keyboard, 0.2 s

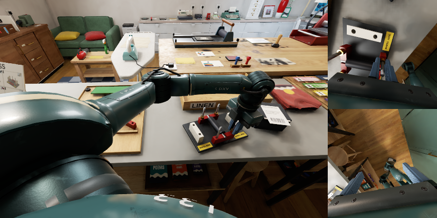R 463 235 -105, -1 100 -1, -16 -1 -99, 110. L 276 425 350, -1 100 0, 33 0 -95, 15. Base. Head 41 42. Camera 1329, 0 67 74, 100 0 0

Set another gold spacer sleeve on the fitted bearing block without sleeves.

L> f6 x6
